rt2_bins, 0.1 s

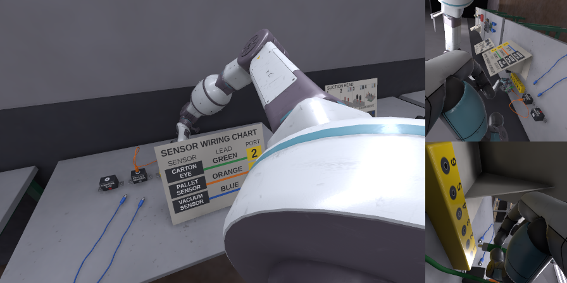R 588 -467 87, 42 71 -56, -80 59 14, 0, tips 25 43 133, 28 70 136, 9 56 79. L 666 148 371, 42 -64 -64, 80 60 -6, 15, tips 24 -33 133, 26 -83 135, 9 -54 93. Base. Head -61 39. Camera 134 -75 647, 38 -68 -63, -87 -48 0

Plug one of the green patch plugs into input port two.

0 128 128 128 128 128 128 255 127 127 128 128 129 129 128 128 128 128 128 128 128 128 128 222 128 128 128 128 128 128 128 128 128 128 128 128 128 128
